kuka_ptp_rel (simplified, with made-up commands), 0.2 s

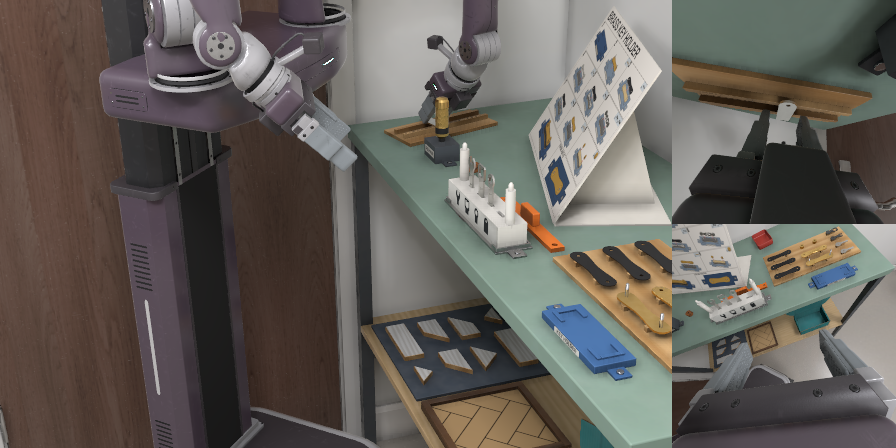R joints 40 -5 46 134 101 44 10, 326 -211 229, 58 40 -71, 54 -84 -3, 94. L joints 39 46 41 93 -69 40 -2, 179 458 41, -55 33 -76, -53 -85 2, 40. Torso joints 835. Base. Camera 976 -1381 737, -45 79 -43, 88 48 -4

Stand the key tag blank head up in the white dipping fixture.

L: PTP_REL {A1 -0.01, A2 1.15, A3 0.23, A4 -1.00, A5 -0.40, A6 -0.13, A7 0.54}
